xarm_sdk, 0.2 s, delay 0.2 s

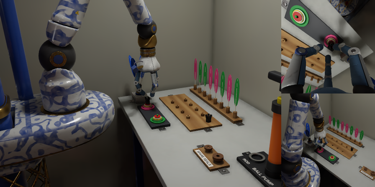R 399 78 84, -2 -2 -100, -4 100 -2, 32, tips 0 -23 147, 21 12 147, -21 12 147. Base. Camera -19 -911 475, 34 88 -35, 92 -38 -6
arm.set_servo_cartesian([398.8, 77.5, 84.2, -179.1, -1.1, -177.5])
arm.set_gripper_position(190)
arm.move_thumb(0.0, -23.4, 146.9)
arm.move_index(20.8, 11.7, 146.8)
arm.move_middle(-21.1, 12.0, 146.6)
base.move(0.0, 0.0, 0.0)

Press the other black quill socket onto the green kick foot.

arm.set_servo_cartesian([433.7, 23.4, 83.7, -179.2, -0.6, -192.6])
arm.move_index(20.9, 12.0, 146.7)
arm.move_middle(-21.6, 12.2, 146.6)
base.move(-0.1, 0.0, 0.0)
